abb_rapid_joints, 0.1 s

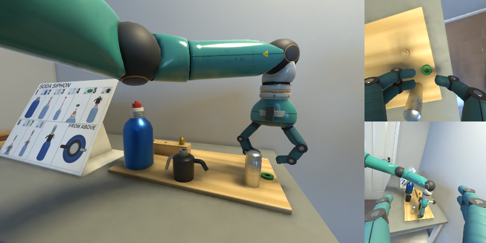R joints 40 58 29 111 125 -72 39, 450 -249 360, 32 95 -7, 90 -28 33, 126, tips 0 -75 146, 12 74 147, -12 74 147. L joints 102 22 -63 60 -103 95 -47, 578 -19 53, 1 1 -100, -26 -97 -2, 33, tips 0 26 129, 12 -25 130, -12 -24 130. Torso joints 425. Base. Head 23 8. Camera 187 36 197, 91 39 -15, 39 -92 0
T_ROB_R: MoveAbsJ [39.6,58.0,28.8,111.1,124.8,-72.2,38.8], vmax, fine, tool0;
T_ROB_R: g_MoveTo 126.1;
T_ROB_R: Set_thumb [0.0,-74.9,145.6];
T_ROB_R: Set_index [11.5,73.6,146.7];
T_ROB_R: Set_middle [-11.5,73.6,146.7];
T_ROB_L: MoveAbsJ [102.0,22.0,-63.0,60.0,-103.0,94.9,-47.4], vmax, fine, tool0;
T_ROB_L: g_MoveTo 32.9;
T_ROB_L: Set_thumb [0.0,25.5,129.3];
T_ROB_L: Set_index [11.5,-24.7,130.2];
T_ROB_L: Set_middle [-11.5,-24.4,130.4];
Set_torso [424.6];
Set_base [0.0,0.0,0.0];
Set_head [23.1,8.4];

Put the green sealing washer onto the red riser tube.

T_ROB_L: MoveAbsJ [101.4,21.8,-63.1,59.5,-103.0,94.4,-47.7], vmax, fine, tool0;
T_ROB_L: g_MoveTo 33.3;
T_ROB_L: Set_thumb [0.0,25.2,130.0];
T_ROB_L: Set_index [11.5,-24.9,130.3];
T_ROB_L: Set_middle [-11.5,-24.4,129.8];
Set_head [23.0,8.3];
